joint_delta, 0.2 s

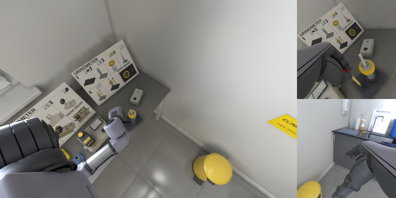R joints -50 3 125 -53 -44 112, 250 -359 257, 54 1 -84, 31 -93 19, 96, tips 15 -12 123, 26 105 124, 5 106 125, -16 106 122, -40 102 103. L joints -32 -3 116 -39 -66 82, 268 353 178, 15 -2 -99, -34 -94 -3, 3, tips 15 -36 123, 21 -53 125, 5 -55 125, -12 -43 56, -28 -41 50. Torso joints 634. Base. Head 49 64. Camera 201 47 967, 29 34 -90, 76 -65 0

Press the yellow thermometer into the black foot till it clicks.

R499502501500499501500 L499500489499508507497t506462479i498521489m500521488r500500500l500500500 B500500500
